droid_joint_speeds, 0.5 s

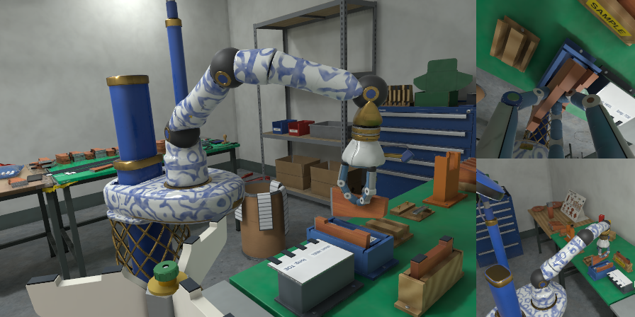R joints 26 54 44 68 147 -75 -55, 616 -28 142, -9 2 -100, -32 -95 1, 8, tips 0 -19 146, 6 6 143, -7 6 143. Torso joints 514. Base. Camera 787 -804 431, -53 82 -22, 85 53 -8

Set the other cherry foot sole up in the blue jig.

[0.00, 0.05, -0.03, 0.06, -0.05, 0.11, 0.04, 0.95, 0.000, 0.000, 0.000, 0.000, 0.000, 0.000, 0.000, 0.000, 0.000, 0.000, 0.000, 0.000, 0.000]
